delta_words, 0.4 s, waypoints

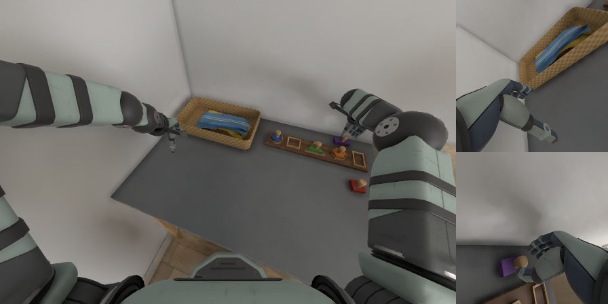R 512 496 490, -1 100 0, 92 1 38, 38, tips 12 14 104, 18 65 105, 3 64 106, -11 65 102. L -185 425 393, 0 100 0, -1 0 -100, 81, tips 13 11 103, 18 -85 105, 3 -90 105, -11 -90 103. Base. Head 0 52. Camera 555, 0 79 62, 100 0 0

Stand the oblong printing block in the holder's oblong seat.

R down 15 tipaway 0 close 1t500501500i500500501m500499500r500500500 L right 0 close 1t500500500i500496498m500501500r500500500 B500501500
